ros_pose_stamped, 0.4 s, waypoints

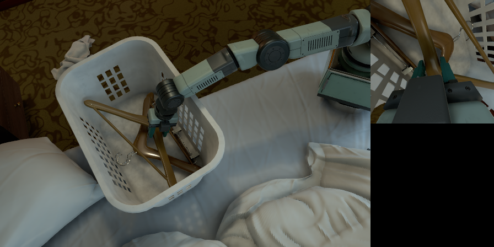R 492 -616 735, 25 -24 -94, 53 -77 34, 41. Camera 876 -236 1808, -38 -25 -89, -39 91 -9
pose: {position: {x: 0.4918, y: -0.6159, z: 0.7345}, orientation: {x: 0.938, y: 0.298, z: 0.087, w: 0.155}}
gripper: {position: 0.0406}

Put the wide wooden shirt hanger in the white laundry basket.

pose: {position: {x: 0.4922, y: -0.6162, z: 0.7354}, orientation: {x: 0.938, y: 0.297, z: 0.087, w: 0.156}}
gripper: {position: 0.0626}
